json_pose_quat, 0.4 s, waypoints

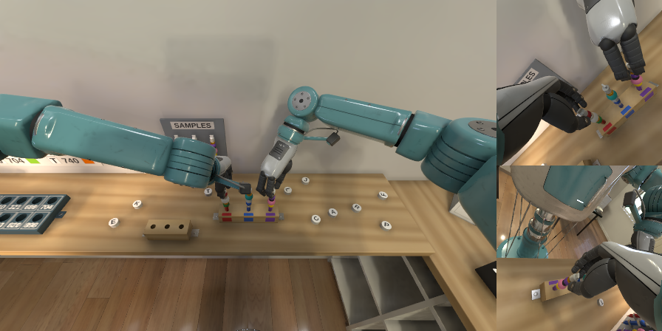R 455 -66 142, 0 1 -100, -71 71 1, 18, tips 15 30 125, 24 64 126, 6 63 126. L 452 65 142, 0 0 -100, -100 9 0, 18, tips 15 -30 124, 24 -64 126, 6 -63 125. Base. Head 0 45. Camera 135 0 548, 71 0 -71, 0 -100 0
{"right": {"position": [0.455, -0.066, 0.142], "rotation": [0.001, 0.384, -0.923, -0.003], "gripper": 0.018, "thumb": [0.015, 0.030, 0.125], "index": [0.024, 0.064, 0.126], "middle": [0.006, 0.063, 0.126]}, "left": {"position": [0.452, 0.065, 0.142], "rotation": [0.001, 0.675, -0.738, -0.001], "gripper": 0.018, "thumb": [0.015, -0.030, 0.124], "index": [0.024, -0.064, 0.126], "middle": [0.006, -0.063, 0.125]}, "base": [0.000, 0.000, 0.000], "head": [0.000, 0.785]}

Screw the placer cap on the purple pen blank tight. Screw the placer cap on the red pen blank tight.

{"right": {"position": [0.455, -0.065, 0.142], "rotation": [0.000, 0.605, -0.797, 0.002]}, "left": {"position": [0.452, 0.064, 0.142], "rotation": [-0.001, 0.842, -0.540, -0.001]}}
